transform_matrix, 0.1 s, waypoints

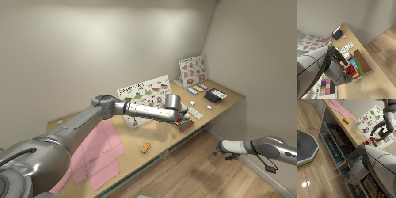R 437 -362 14, 0 -1 -100, 30 95 -1, 25, tips 14 22 134, 17 80 136, 7 47 80, -11 43 71. L 617 -123 94, 7 6 -100, -71 70 -1, 21, tips 14 -25 134, 17 -77 136, 7 -46 76, -11 -43 67. Base. Head 9 40. Camera 139 11 642, 76 13 -64, 16 -99 0
right matrix: -0.953 0.303 0.000 0.437 0.303 0.953 -0.011 -0.362 -0.004 -0.011 -1.000 0.014; gripper: 0.025; thumb: 0.014 0.022 0.134; index: 0.017 0.080 0.136; middle: 0.007 0.047 0.080; ring: -0.011 0.043 0.071
left matrix: -0.698 -0.713 0.073 0.617 -0.711 0.701 0.057 -0.123 -0.091 -0.012 -0.996 0.094; gripper: 0.021; thumb: 0.014 -0.025 0.134; index: 0.017 -0.077 0.136; middle: 0.007 -0.046 0.076; ring: -0.011 -0.043 0.067
base: 0.000 0.000 0.000
head: 0.163 0.694

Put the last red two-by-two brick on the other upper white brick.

right matrix: -0.953 0.303 0.001 0.456 0.303 0.953 -0.007 -0.338 -0.003 -0.006 -1.000 0.024; gripper: 0.029; thumb: 0.013 0.019 0.134; index: 0.017 0.082 0.136; ring: -0.011 0.043 0.072
left matrix: -0.697 -0.713 0.071 0.618 -0.711 0.701 0.058 -0.114 -0.091 -0.011 -0.996 0.114; gripper: 0.022; thumb: 0.015 -0.024 0.134; index: 0.016 -0.077 0.136; middle: 0.007 -0.047 0.079; ring: -0.011 -0.043 0.070
head: 0.157 0.695
